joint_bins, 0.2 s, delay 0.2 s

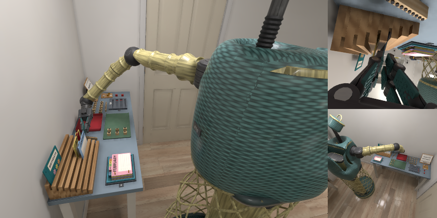R joints 90 57 34 64 10 -81 -131, 689 -509 915, -6 93 -37, -99 -2 11, 8. Torso joints 826. Base. Camera 441 429 1596, -23 -84 -50, -97 21 8

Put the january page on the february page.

128 128 128 133 128 133 128 20 128 128 128 128
